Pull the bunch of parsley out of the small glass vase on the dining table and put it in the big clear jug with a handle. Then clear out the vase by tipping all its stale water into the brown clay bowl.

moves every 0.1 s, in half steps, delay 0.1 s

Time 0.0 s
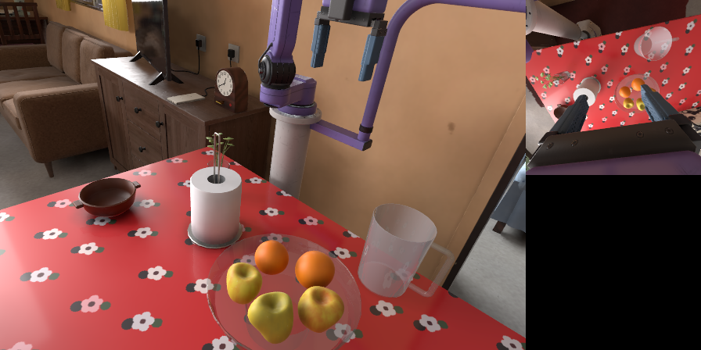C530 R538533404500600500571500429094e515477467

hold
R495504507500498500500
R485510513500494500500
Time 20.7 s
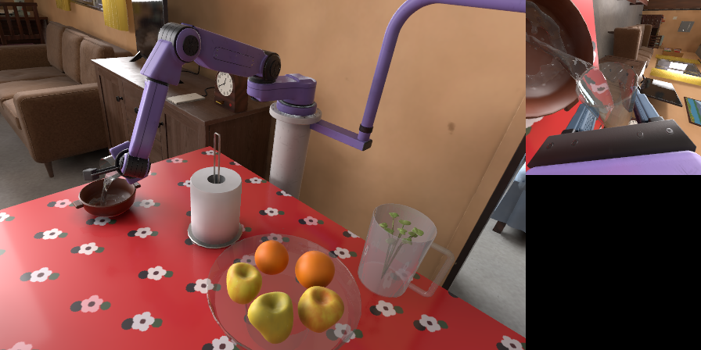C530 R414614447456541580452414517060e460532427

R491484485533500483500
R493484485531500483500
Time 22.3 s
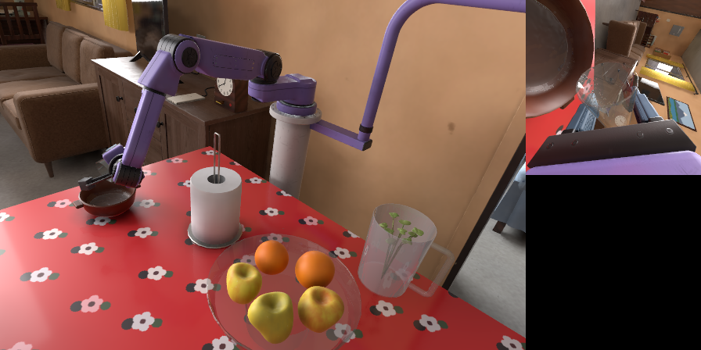C530 R413613446457535583448415509060e460535426

R507504511468500519500
R507498509468502519500
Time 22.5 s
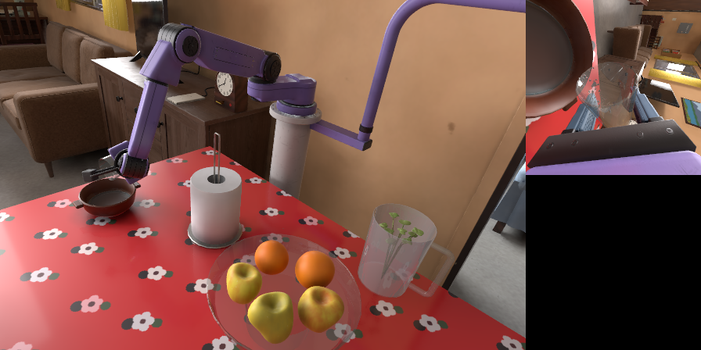C530 R414614447454543578454414520060e460530428

R505490508468502519500
R507486507468500519500
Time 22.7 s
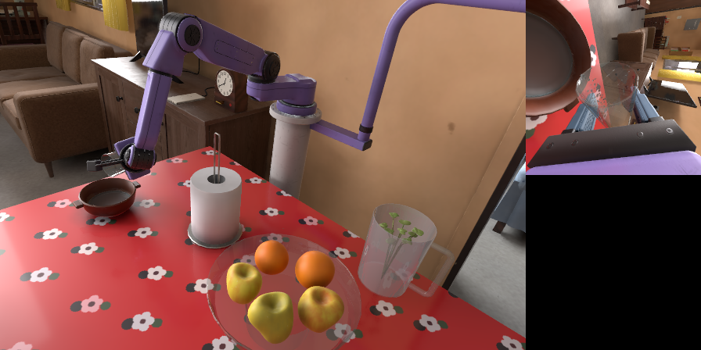C530 R415614448451549573461414531060e461525430

R511488513470502519500
R520498524470504519500
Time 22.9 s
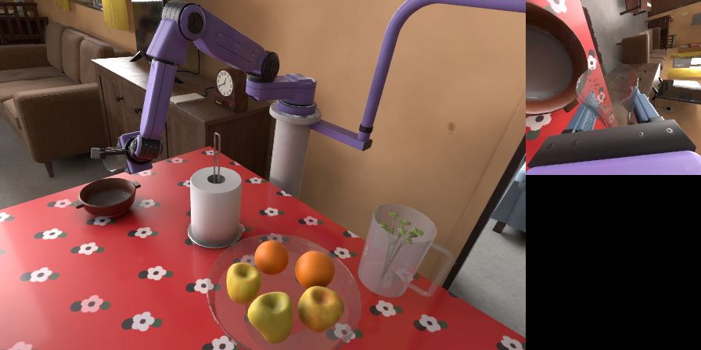C530 R416612449447554566467416542060e462519432

R531508537470504521500e512478527
R540514545470506523500
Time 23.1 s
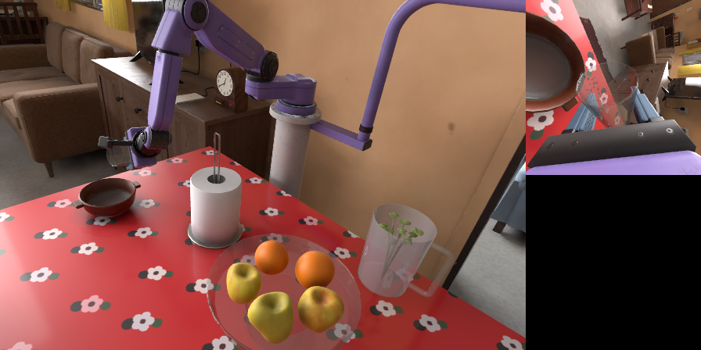C530 R418612452444557560474419552060e463515435

R542520546470508523500
R542520539470508523500
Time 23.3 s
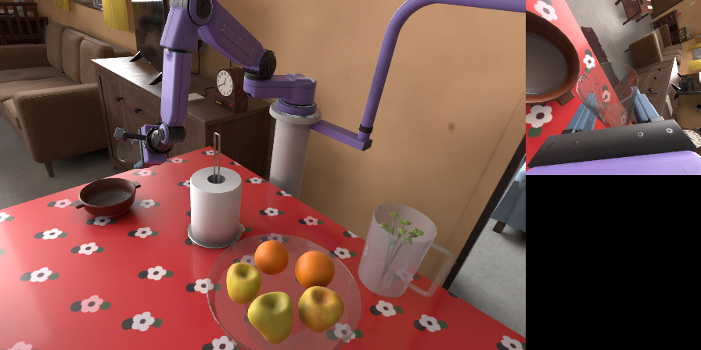C530 R422613456440559554481424562060e465514437

R537516531472508523500
R532512521472508523500
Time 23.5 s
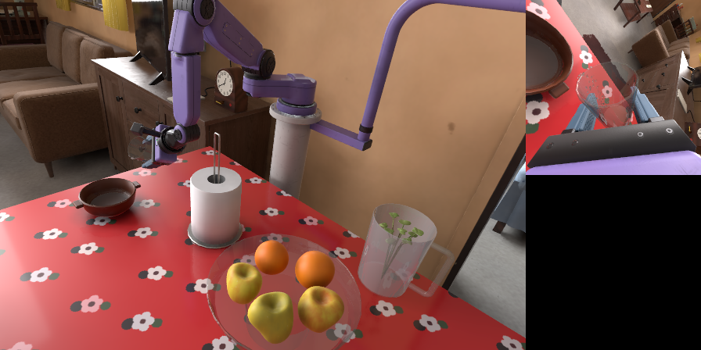C530 R427616461436559549489430571060e466515438

R529510513470508523500
R527506506470508523500
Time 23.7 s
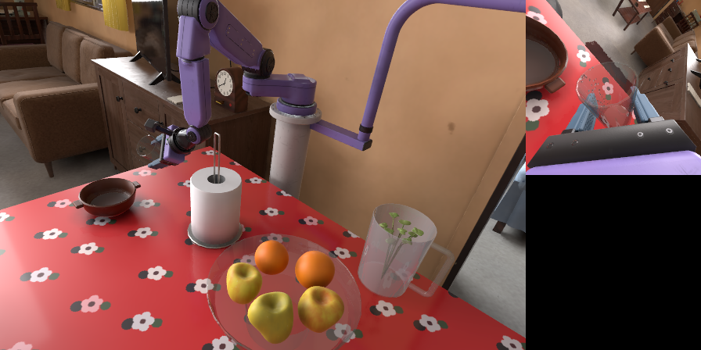C530 R431617463432558545497437578060e469516437

R526504498470508521500
R536502493470508521500
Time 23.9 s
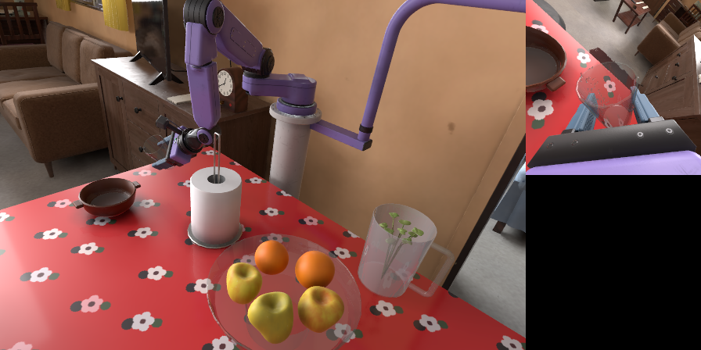C530 R434618464428557540505447585060e472518436

R547500492470508523500
R563498488472508523500
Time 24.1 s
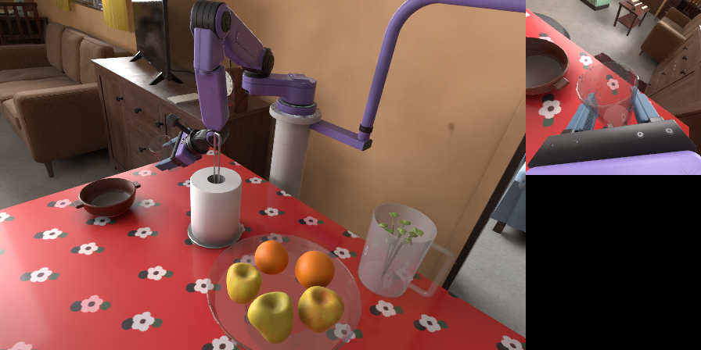C530 R437618463425556535511458590060e477520433

R579496485472508523500
R591492484472506523500e645524463
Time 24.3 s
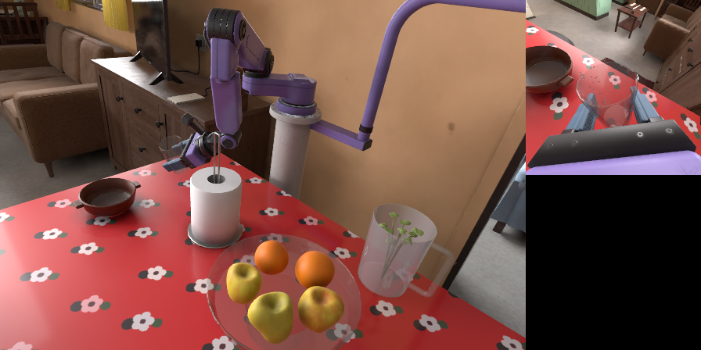C530 R444618462421552531517469594060e486523429

R599494485472506521500e663524476
R599510485474508518500e663536484
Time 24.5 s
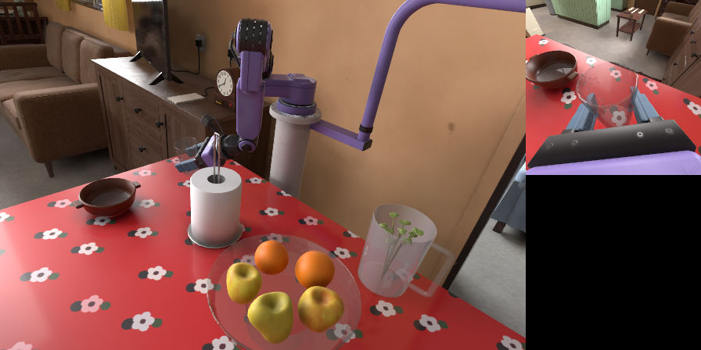C530 R454617460417548527521481596060e502526424

R591530486479508514500
R557550491487504507500
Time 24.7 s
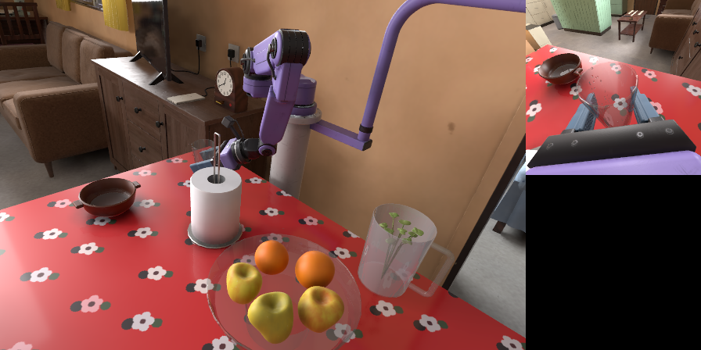C530 R465618458414544525524493597060e520529422

R524562496494502503500
R508550499
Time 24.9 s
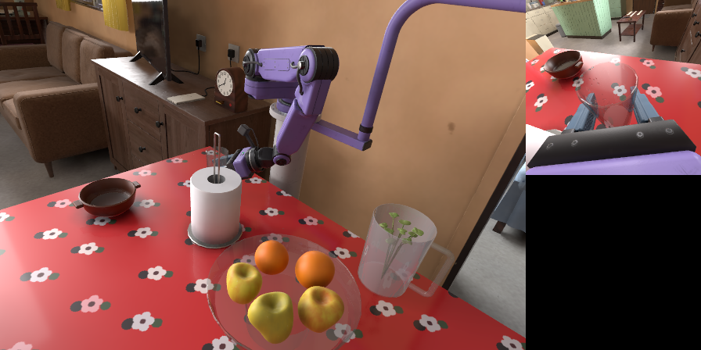C530 R472623457412542523525499597060e532536421

R504532500
hold
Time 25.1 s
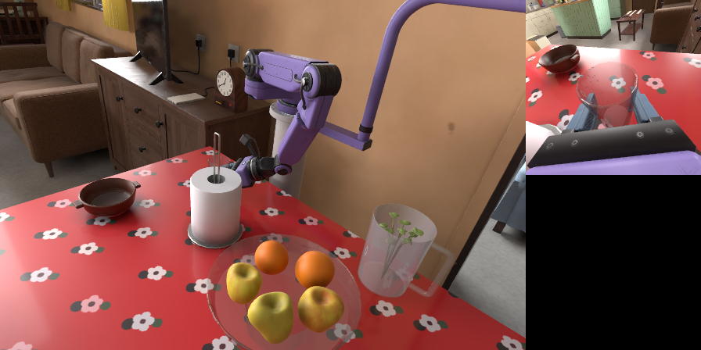C530 R473629457412542524526500597060e534543421

R500504500
hold
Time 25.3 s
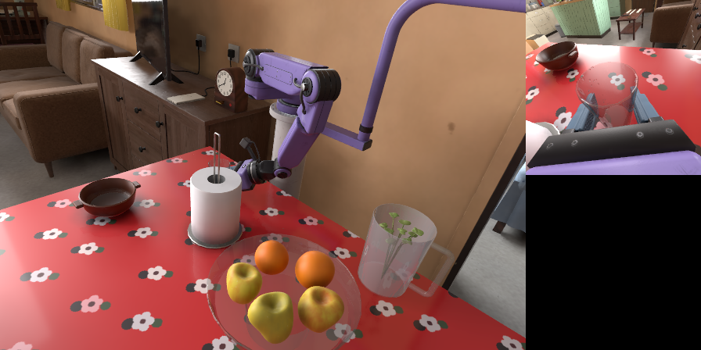C530 R473631457413542524526500597060e534544420

hold
R500500500500500500524
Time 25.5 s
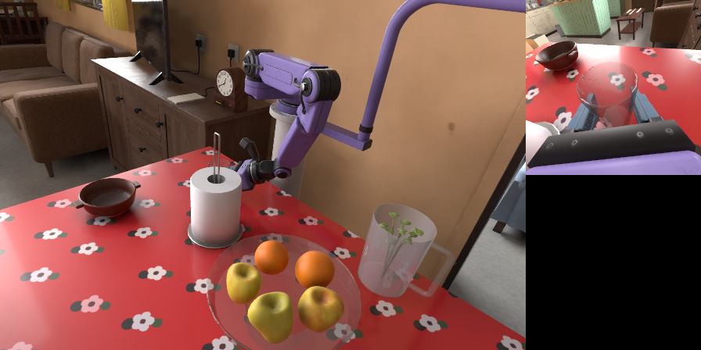C530 R473631457413543524526500597060e534544420

hold
hold
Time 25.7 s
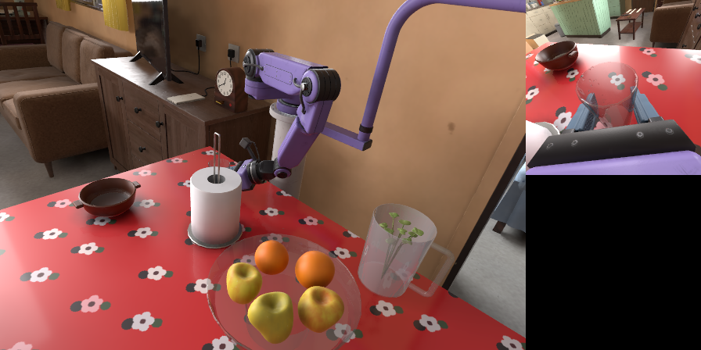C530 R473631457413543524526500597060e534544420

hold
hold
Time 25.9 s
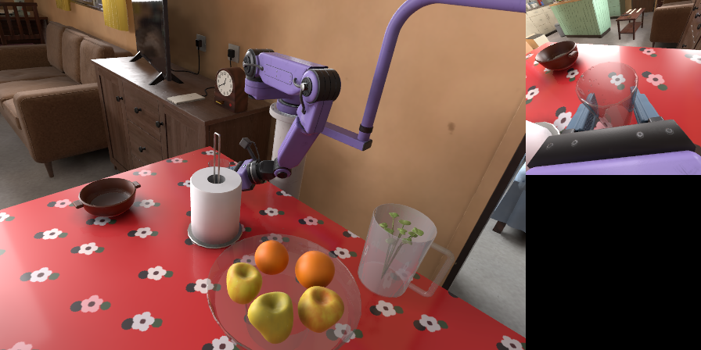C530 R473631457413543524526500597061e534544420

hold
R506498497500500500510
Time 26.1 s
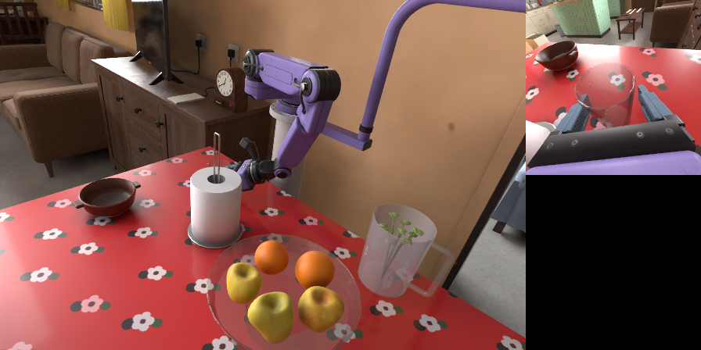C530 R473631457413543524526500597084e534544420

R516494495
R533484491
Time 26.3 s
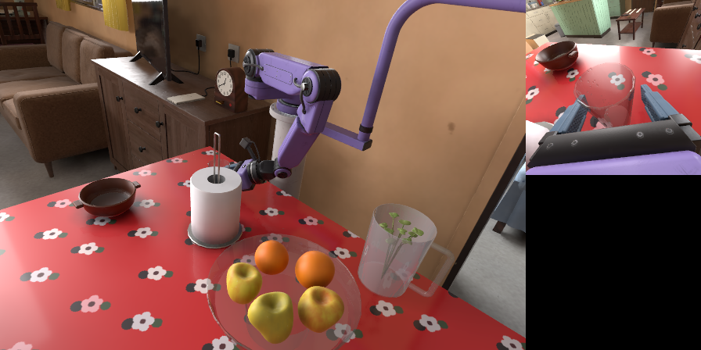C530 R473631457413543524526500597094e534544420

R555470487
R569462482
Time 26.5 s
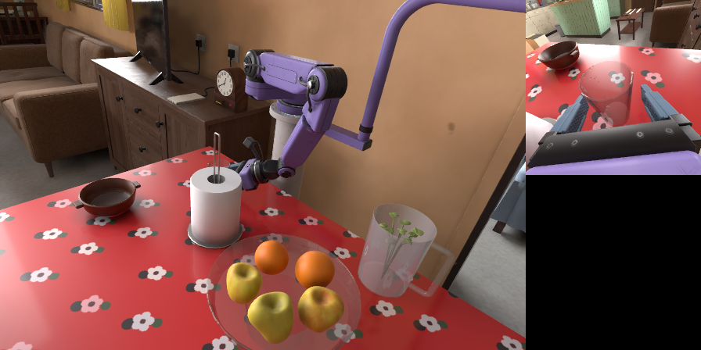C530 R477629456413543524526500597094e538542421

R571458482
R557462485
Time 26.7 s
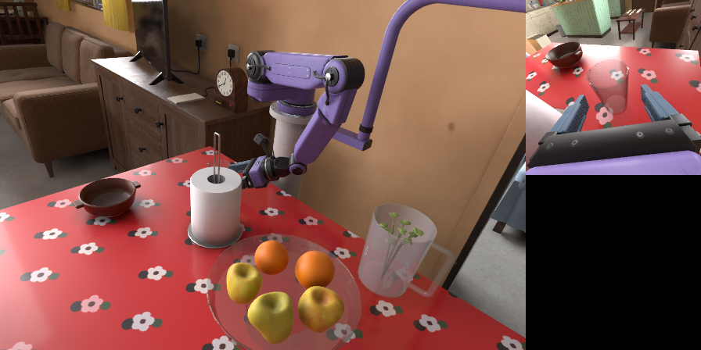C530 R484625454413543523526500597094e547537423

R537472491
R520484496
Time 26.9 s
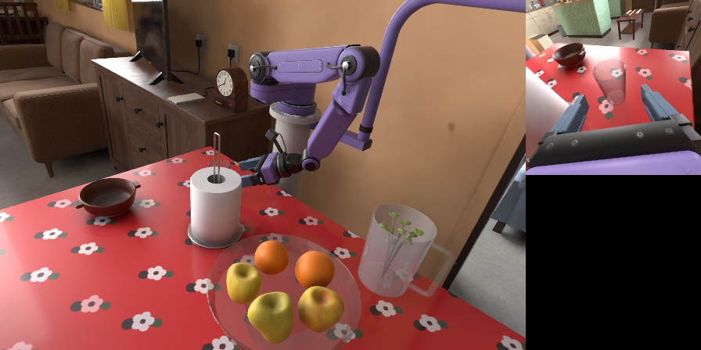C530 R491621452413543523526500597094e553531425

hold
hold
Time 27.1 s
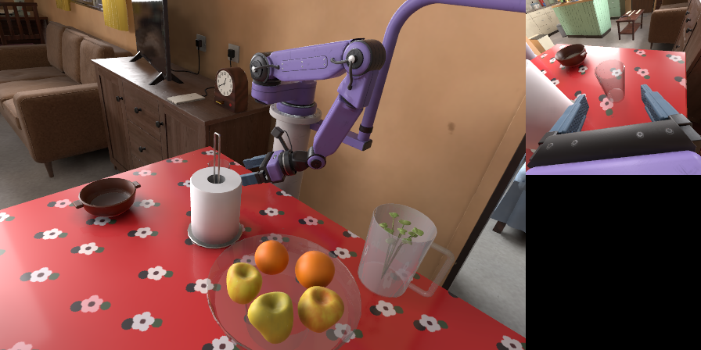C530 R494619451413543524526500597094e554529426

hold
R500500498
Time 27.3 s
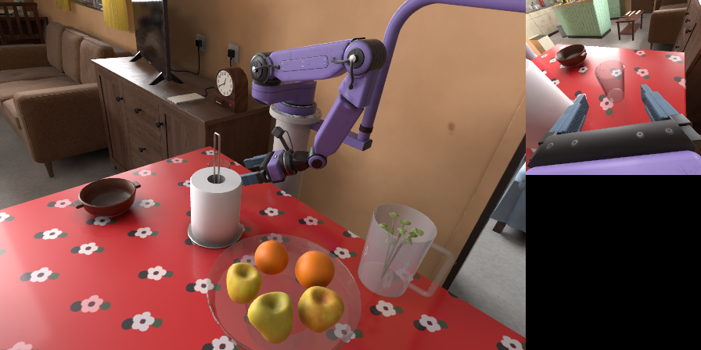C530 R494619451413543524526500597094e555529426

hold
R500500500
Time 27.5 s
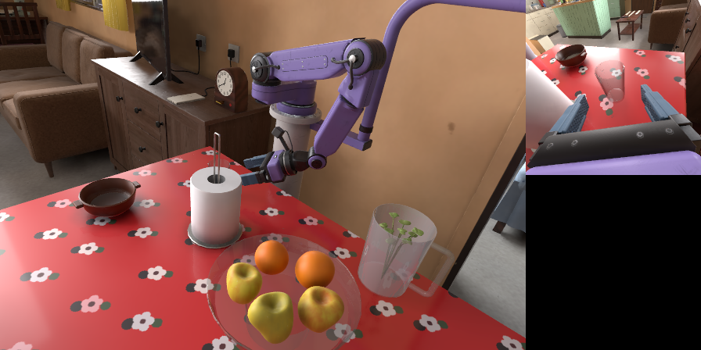C530 R494619451413542524526500597094e554529426

hold
hold
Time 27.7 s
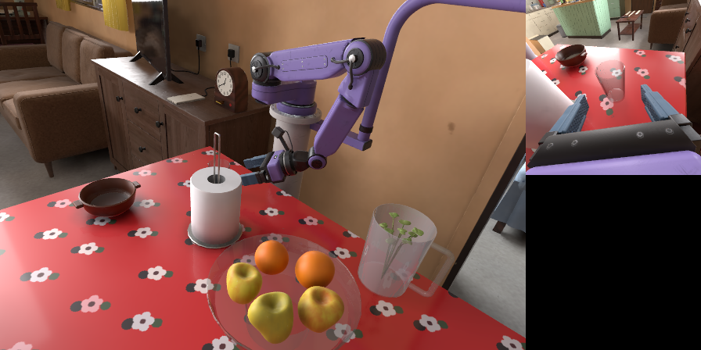C530 R494619451413543524526500597094e554529425

hold
hold
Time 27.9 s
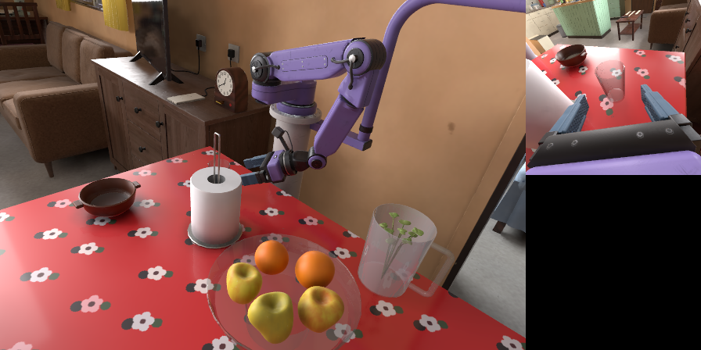C530 R494619451413543524526500597094e554529426

hold
hold
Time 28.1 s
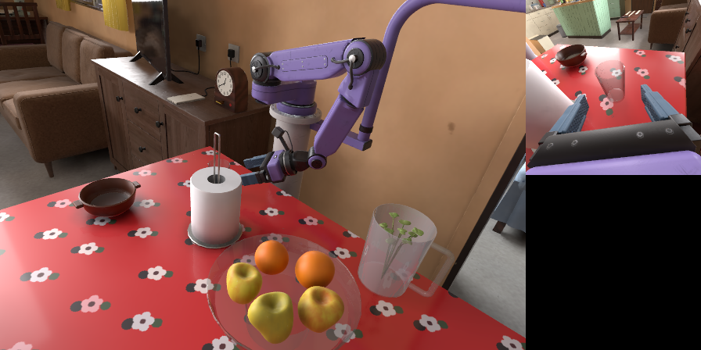C530 R494619451413543524526500597094e554529426

hold
hold
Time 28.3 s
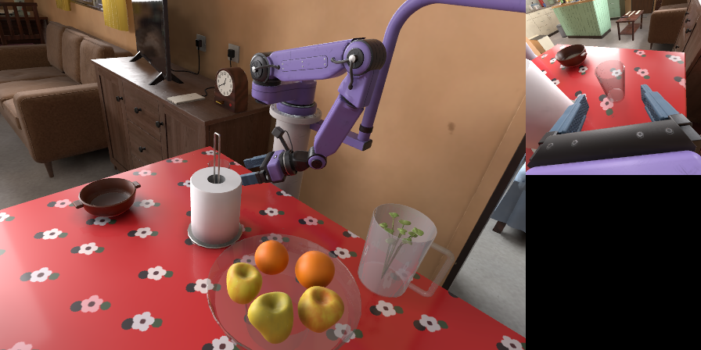C530 R494619451413543524526500597094e554529426

hold
hold
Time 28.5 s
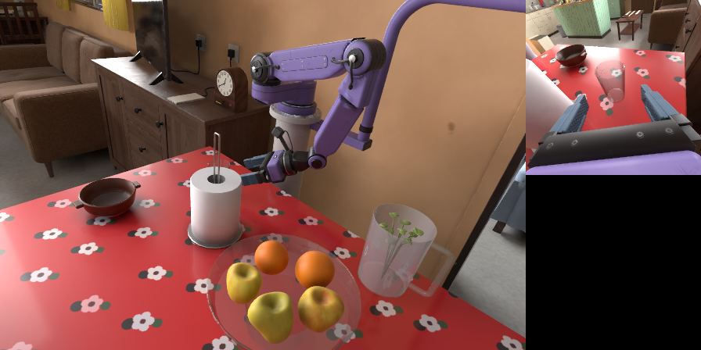C530 R494619451413543524526500597094e554529426

done
